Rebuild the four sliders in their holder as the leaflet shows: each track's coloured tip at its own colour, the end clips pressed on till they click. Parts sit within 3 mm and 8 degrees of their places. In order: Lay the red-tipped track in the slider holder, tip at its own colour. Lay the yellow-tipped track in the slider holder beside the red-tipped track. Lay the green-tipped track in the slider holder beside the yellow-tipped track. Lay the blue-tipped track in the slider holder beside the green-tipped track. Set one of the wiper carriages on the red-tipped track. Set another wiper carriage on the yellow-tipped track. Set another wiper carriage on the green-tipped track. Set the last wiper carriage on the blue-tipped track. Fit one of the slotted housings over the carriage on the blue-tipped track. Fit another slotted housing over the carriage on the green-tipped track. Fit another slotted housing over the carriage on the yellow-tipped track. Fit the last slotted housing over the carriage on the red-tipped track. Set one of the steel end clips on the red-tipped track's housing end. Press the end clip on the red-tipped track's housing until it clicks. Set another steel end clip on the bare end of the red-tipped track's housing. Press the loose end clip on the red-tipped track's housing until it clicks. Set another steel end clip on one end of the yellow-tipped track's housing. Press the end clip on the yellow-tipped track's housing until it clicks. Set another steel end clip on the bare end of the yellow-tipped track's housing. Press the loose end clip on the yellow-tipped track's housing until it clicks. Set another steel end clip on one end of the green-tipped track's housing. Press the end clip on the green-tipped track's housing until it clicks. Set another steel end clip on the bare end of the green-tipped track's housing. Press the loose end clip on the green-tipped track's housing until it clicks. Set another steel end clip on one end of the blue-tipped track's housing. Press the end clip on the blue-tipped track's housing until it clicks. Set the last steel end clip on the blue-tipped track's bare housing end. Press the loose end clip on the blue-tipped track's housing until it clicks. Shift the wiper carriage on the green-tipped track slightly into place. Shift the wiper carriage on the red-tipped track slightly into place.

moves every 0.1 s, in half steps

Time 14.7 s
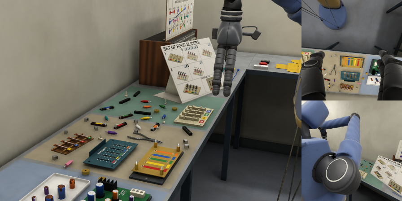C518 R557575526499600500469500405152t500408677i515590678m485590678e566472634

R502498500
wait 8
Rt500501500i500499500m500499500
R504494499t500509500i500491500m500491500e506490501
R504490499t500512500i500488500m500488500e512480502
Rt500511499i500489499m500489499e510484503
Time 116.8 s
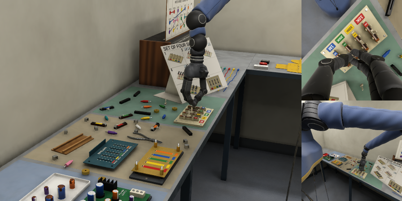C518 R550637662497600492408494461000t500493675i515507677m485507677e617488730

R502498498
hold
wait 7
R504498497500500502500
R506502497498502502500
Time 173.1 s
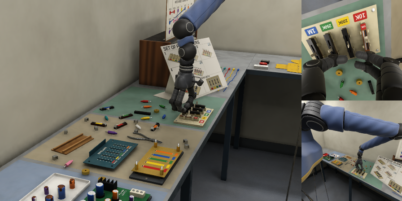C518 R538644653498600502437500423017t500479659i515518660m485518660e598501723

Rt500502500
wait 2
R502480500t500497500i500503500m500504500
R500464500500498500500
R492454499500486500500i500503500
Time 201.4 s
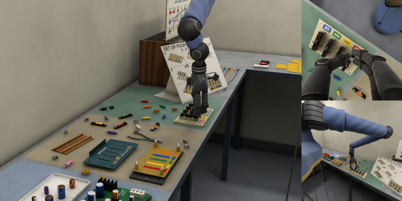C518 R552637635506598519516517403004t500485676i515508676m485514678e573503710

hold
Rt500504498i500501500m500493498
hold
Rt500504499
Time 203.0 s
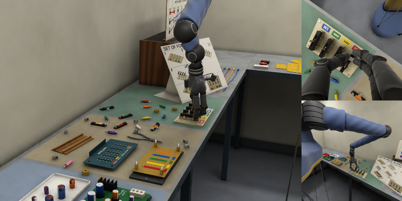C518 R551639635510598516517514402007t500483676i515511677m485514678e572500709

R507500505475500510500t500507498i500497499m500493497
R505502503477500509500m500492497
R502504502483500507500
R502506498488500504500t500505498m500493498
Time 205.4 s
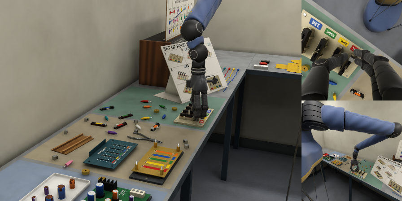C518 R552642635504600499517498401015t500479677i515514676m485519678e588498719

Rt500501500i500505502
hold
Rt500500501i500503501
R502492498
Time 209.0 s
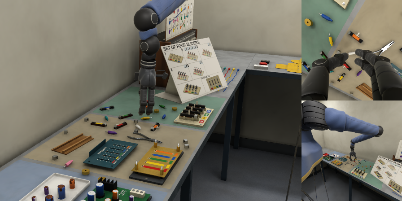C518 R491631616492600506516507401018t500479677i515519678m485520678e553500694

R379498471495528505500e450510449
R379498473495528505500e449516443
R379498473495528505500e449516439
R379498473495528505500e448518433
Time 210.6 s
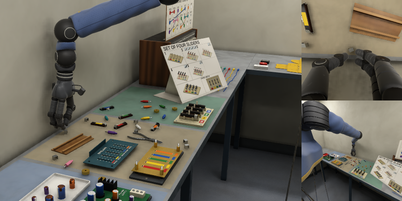C518 R415640600490600499465495406018t500479677i515519678m485520678e519514638

hold
hold
hold
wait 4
R506496499
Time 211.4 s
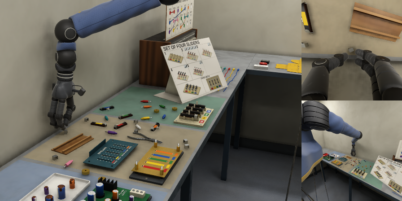C518 R415641600490599499465495406018t500479677i515519678m485520678e519514638

hold
hold
hold
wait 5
R504498499
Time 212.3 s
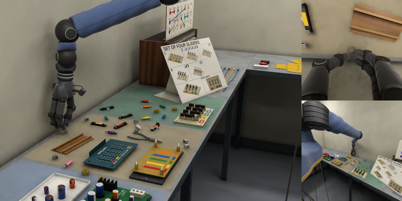C518 R416641600490599499465495406018t500479677i515519678m485520678e520514638

R506500499
R506504499
R506506499500498502500
R506506499
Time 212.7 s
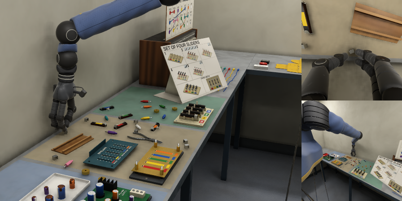C518 R416642600489599499466495406018t500479677i515519678m485520678e520515639

R504506499500498500500
R502506498
R504506497
R504506497
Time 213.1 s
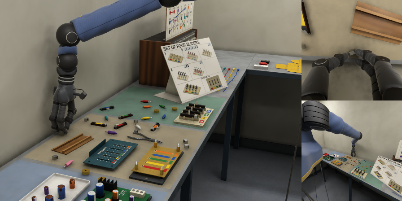C518 R416645600490599499467495406018t500479677i515519678m485520678e520516638

R504506497
hold
hold
R502496500
hold
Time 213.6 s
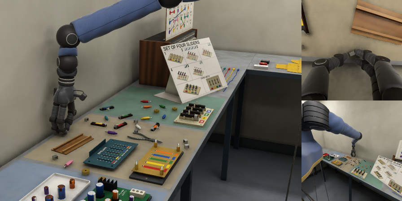C518 R416646601490599499467495406018t500479677i515519678m485520678e520517637

hold
R504498497
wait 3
R504498497
hold
R504500499
hold
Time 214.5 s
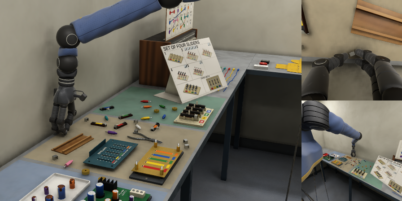C518 R416646601490599499467495406018t500479676i515519678m485520678e520517637

hold
hold
Rt500504501i500495500m500494500
hold
Rt500505500i500495500
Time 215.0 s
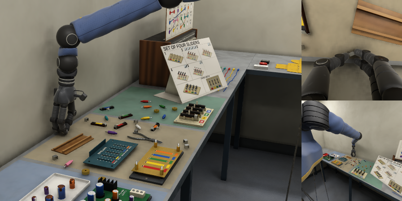C518 R416646601490599499467496406012t500481677i515515678m485515679e520517637

Ri500498499m500497499
Rt500507497i500496498m500496498
Rt500509497i500494498m500494498
Rt500508497i500494498m500495498
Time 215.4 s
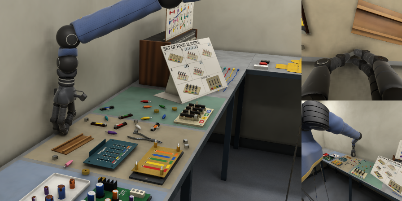C518 R416646601490599499467496406005t500484676i515514678m485510677e520517637

hold
Ri500493498
hold
hold
R504482497
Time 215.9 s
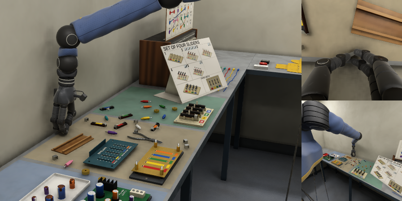C518 R416646601490599499467495406004t500485676i515515678m485508676e520517637

R506462497
R514440502502502500500
R532430510502506500500e508464541
R564438521502508500500e520468570
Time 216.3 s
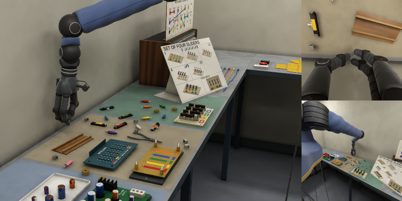C518 R421634602489599500464496407004t500485676i515515678m485508676e521511645

R593452531504510497500e537474590
R612474536504512497500t500504499i500492497e544486593
R619488537506514497500
R621496539505516495500
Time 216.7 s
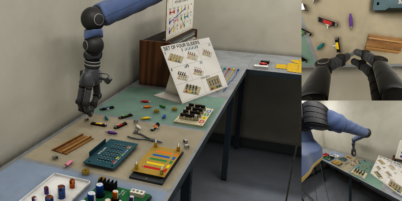C518 R444630610490599505456500410004t500485676i515515678m485508676e531506666

R621498537505516495500
R621498539505516495500i500494498m500500501
R621498539506516497500t500503499m500501501e550496564
R621496539508516497500e549492560
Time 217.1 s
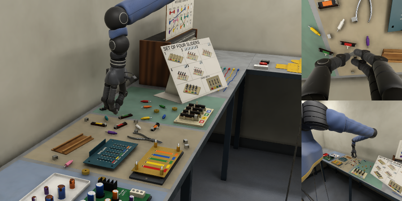C518 R468630618492599510446503416005t500485676i515515678m485509677e543506682

R623496539508518497500t500502499i500495498m500501500e548498554
R623498539508518497500m500502500e550498553
R621498539506516497500t500501500i500496499m500502501e552496551
R621498539506516497500t500502499i500495498e545478546
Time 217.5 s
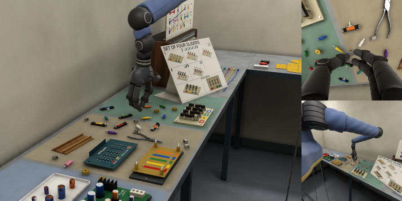C518 R493629627493599515436507423006t500484677i515515678m485510677e554504694

R621498539508516497500t500504499i500493498m500499500e540474541
R621498539508516499500i500494498e549484545
R621498537506514499500e555496543
R612500536506512497500t500503499i500496498m500501500e555496545
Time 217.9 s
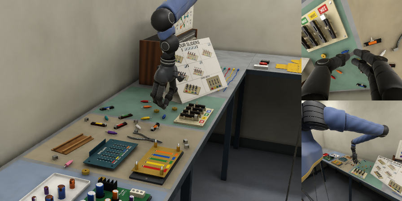C518 R518629635495598520428510431005t500484677i515514678m485510677e564500704

R600504532504510497500t500502499
R580514525504506497500i500497499
R561522517502504500500t500501499
R536524509t500503499i500495499
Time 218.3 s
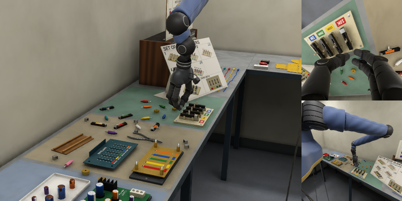C518 R533633641496598522425512434007t500483677i515515678m485511677e573501710

R517524504t500504499i500494498m500499500
R506514499t500506498m500498499
Rt500505498
Rt500504499i500495498m500499500
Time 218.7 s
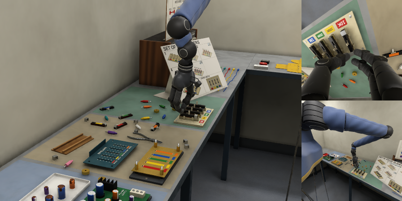C518 R534636641496598522425512434005t500484676i515514678m485509676e574502710

Rt500502499m500501500
Ri500495498
Ri500496499m500501501
Ri500495498
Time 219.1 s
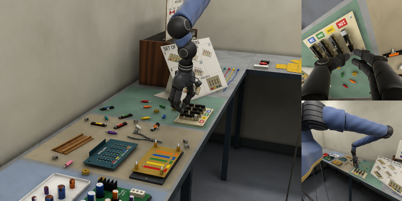C518 R534636641496598522425512434006t500484677i515514678m485510677e574502710

Rt500504499i500494498m500499500
hold
Ri500495498
Rt500503499
Rt500502499i500496498m500501500
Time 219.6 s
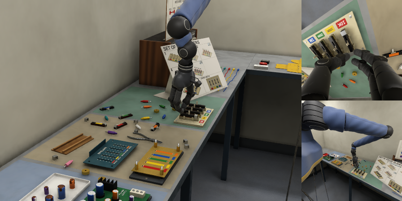C518 R534636641496598522425512434006t500484677i515514678m485510677e574502710

R502498498i500497499
Rt500501499
Rt500503499i500496499
Rt500504499i500494498m500499500
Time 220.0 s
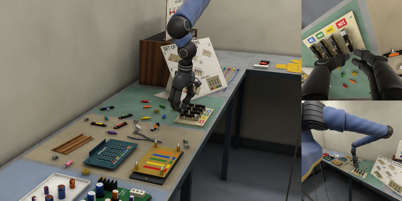C518 R534636641496598522425512434007t500483677i515514678m485510677e574502710

Rt500506498i500493497m500498499
hold
Rt500504499i500495498m500499500
Rt500503499
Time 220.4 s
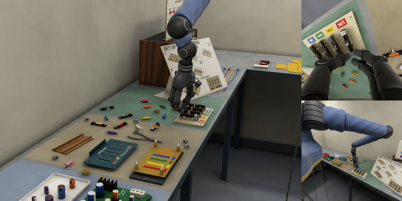C518 R534636641496598522425512434005t500484677i515514678m485509676e574502710

Rm500501501
hold
Rt500502499i500496499m500501500
Rm500502500
Rt500501499i500497499
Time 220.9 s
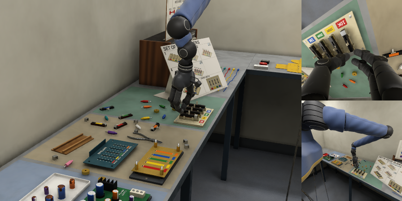C518 R534636641496598522425512434006t500484677i515515678m485510677e574502710

hold
Rt500503499i500494498m500499500
R499500496502500500500t500507498i500492497m500497499
R499502496504502499500t500508498m500496499
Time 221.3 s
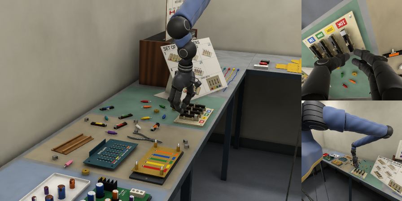C518 R534637641496597522425512434006t500484676i515514678m485510677e573502709

R499504496t500507498
R500506498t500505498i500494498m500499500
Rt500503499i500494498m500501501
R504500499t500501499i500495498m500502501
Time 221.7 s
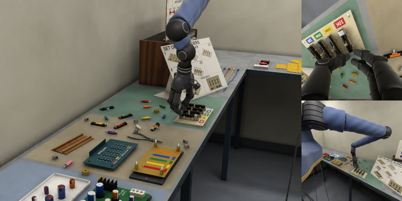C518 R533638640497597523425513435004t500485677i515515678m485508677e571503708

R504498501m500503501
R505498503498500500500i500496499
R505498503490500503500i500497499
R505498503481500507500i500496499
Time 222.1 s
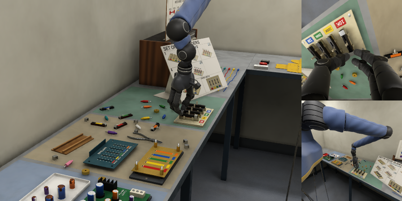C518 R534638641496598521425511435006t500484677i515515678m485511677e574503710

R507498505477500507500t500503499i500494498m500499500
R505500505475500510500t500504499
R502502502479500509500
R502504500483500507500i500495498
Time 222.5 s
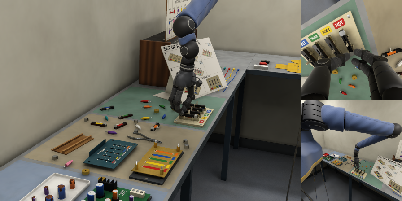C518 R534639642491599506424497435006t500484677i515514678m485510677e589499719

R502504498488500504500t500502500i500496499m500501500
R502506498
R502504498t500502499i500497499
R502504498t500502499m500501500
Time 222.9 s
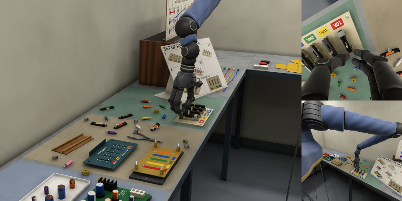C518 R534641642489599501425493435006t500484677i515514678m485511677e592498720

R502504500
R504504497i500498499m500501500
R502502498
Rt500501499
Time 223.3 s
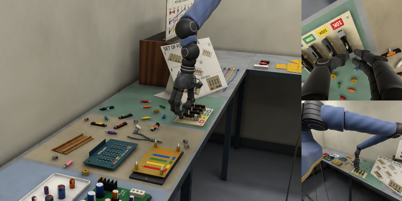C518 R534642642489599501425492435007t500484677i515515678m485511677e592499720

Ri500496499
Rt500502499m500499500
Rt500505498i500494498m500497499
Rt500507498i500493498m500496499
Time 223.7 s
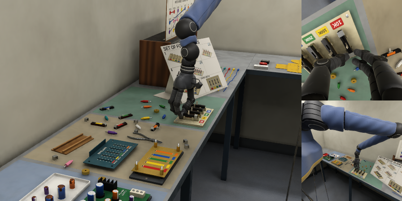C518 R534642642489599501425492435006t500484676i515514678m485511677e592499720

Rt500503499i500497499m500499500
Rt500499500i500501500m500502500
R504498497t500497500i500501500m500504501
Rt500496500i500503500m500505501
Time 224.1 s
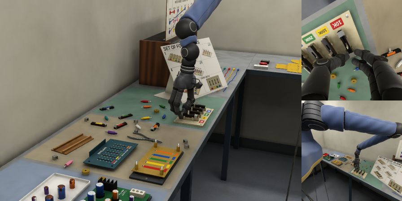C518 R534642642489599501425492435008t500483676i515515679m485511677e592499720

Rt500495500i500504500m500506500
Ri500504500m500505500
Rt500499500m500505500
hold
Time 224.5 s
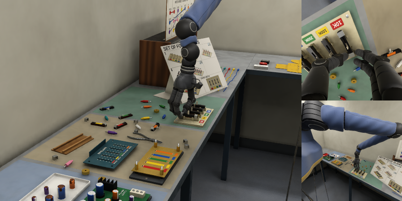C518 R534642642489599501425492435017t500478676i515519679m485517677e592499720

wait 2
Rm500501500
hold
R502490500
R502476500500504498500
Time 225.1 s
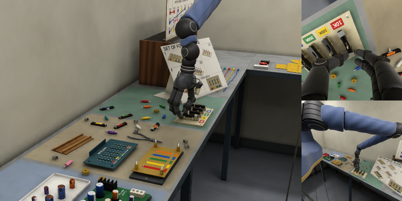C518 R534641642489599501424492435018t500479676i515520679m485519678e592499720

R500470498501512494500
R497474496502520488500
R495484493502526484500e461500481
R490492489502530484500
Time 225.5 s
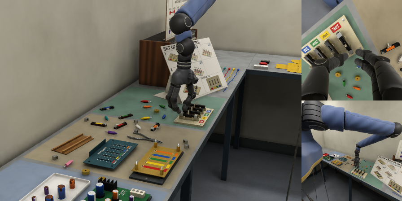C518 R533637641498600502415499448018t500479676i515520679m485519678e588498719

R486496490504530483500
R486498488506528483500
R488500488506526485500
R488500488504524487500
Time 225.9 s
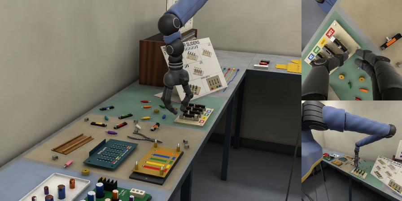C518 R530638639510599504407511466018t500479676i515520679m485519678e578500713

R493504491503516492500
R497512494501506496500
R502516498
R504516499
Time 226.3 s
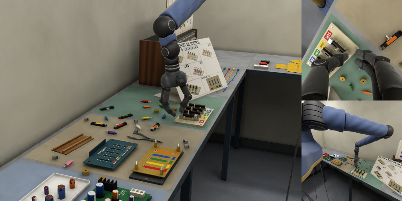C518 R530639639514599504405515471018t500479676i515520679m485519678e574502710

R504520499
R504524497500500502500
R504524497t500499502
R504524497
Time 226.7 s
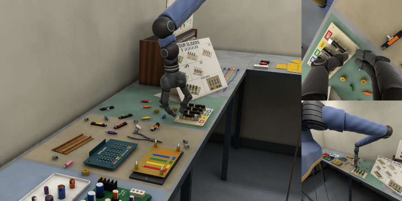C518 R530640639515599505406516471018t500479675i515520679m485519678e573502709

Rt500499503
hold
hold
R506508499t500499503
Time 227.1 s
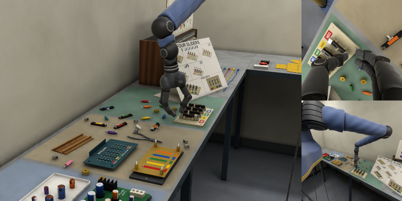C518 R529639639516599505406517471018t500479676i515520679m485519678e572503709

R504490497
R493466497497496507500t500499503
R477446497497490505500t500500501e510472511
R443448494495478505500t500501499
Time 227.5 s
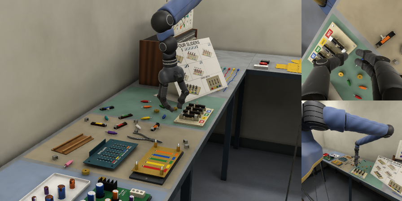C518 R525632639513599504407514466019t500478679i515520679m485519678e574500711

R408468491494468503500t500501498
R385488490494458503500
R379498491494450503500
R378500494493446505500e441500454
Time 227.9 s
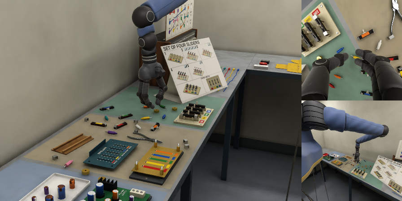C518 R501630637511599503423510438018t500479677i515520679m485519678e564500704

R380500493493444507500e440496452
R382498493493440507500
R384500493495440507500
R382498493495440507500
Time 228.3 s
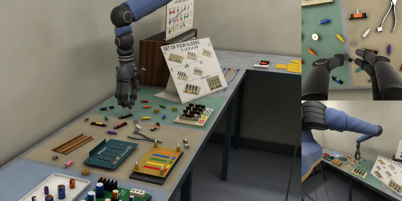C518 R476631636507600501456504411018t500479677i515520679m485519678e552499693

R380500493495442509500e436500435
R379500491497444508500
R381502491497448508500
R392508493499454506500
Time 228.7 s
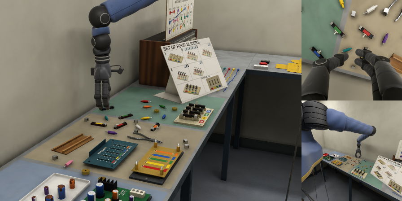C518 R450632634503600500494500400018t500479677i515520679m485519678e539499678

R404514496499462506500
R428526494501472506500
R451536497501482504500e464526434
R475536498501492504500
